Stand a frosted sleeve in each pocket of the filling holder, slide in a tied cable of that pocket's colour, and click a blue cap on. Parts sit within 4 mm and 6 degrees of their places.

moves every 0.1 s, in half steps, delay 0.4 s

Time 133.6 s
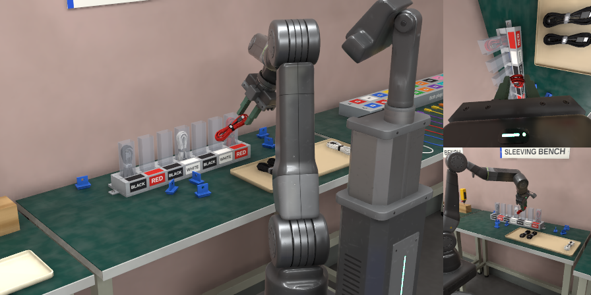C520 R509637690457586528564551443031e536562583

R381456477529436472500
R380456474530436472500
R377458476529438472500
R381462477528440474500
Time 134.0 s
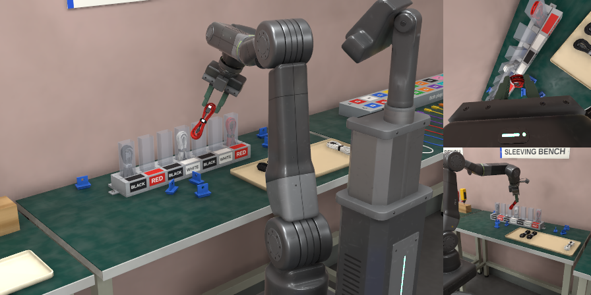C520 R484627685464590525592539492031e530562581

R393472479522450480500
R413486481516464484500
R442504489510478491500
R468514494502488494500
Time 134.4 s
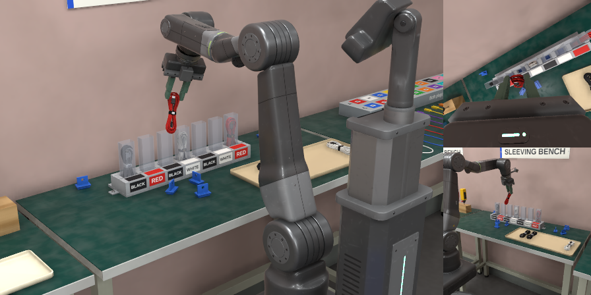C520 R458618680471591529589515542031e520563582

R491510497
R499502497
hold
hold
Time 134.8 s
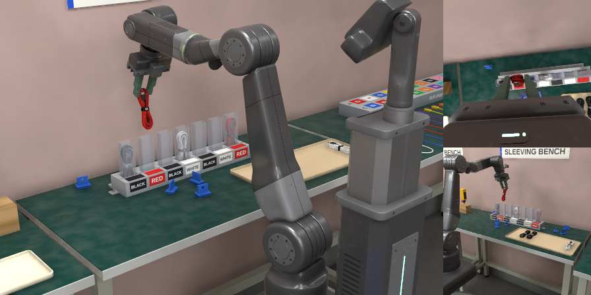C520 R442616676473591532577500564031e513566585

hold
hold
hold
R505498497
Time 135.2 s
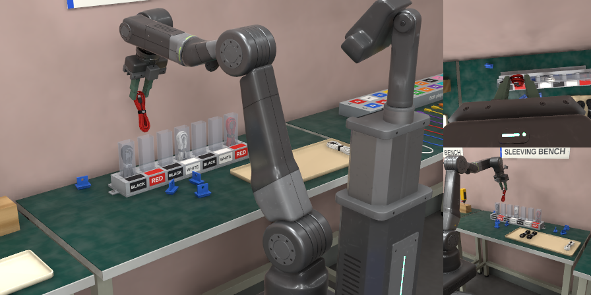C520 R441617676474591531577500564031e513566585

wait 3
R502506501502500501500
R501514503502502501500
R499514502502502501500
R497510503
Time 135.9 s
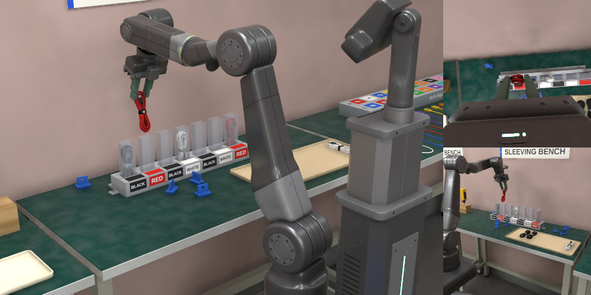C520 R441617676474591531577500564031e513566585

R496508505
R496506507
R497504503502500501500
R503506497505500504500
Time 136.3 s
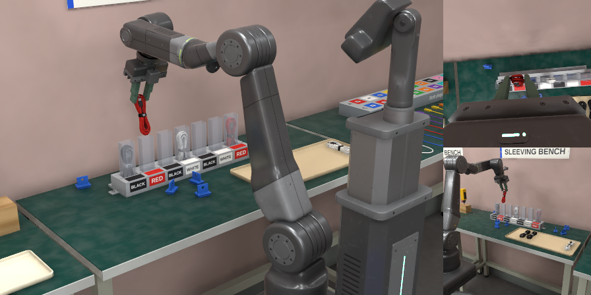C520 R441620677474591532577500563031e513566585

R513512485513500511500
R520518477521500518500
R522532474523500518500
R516548478520500517500
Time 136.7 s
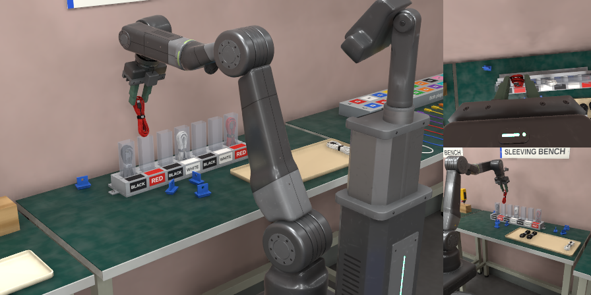C520 R440622678473590534577500563031e513566585

R511560485515500513500
R508564490510500508500
R504556495505500504500
R503544499
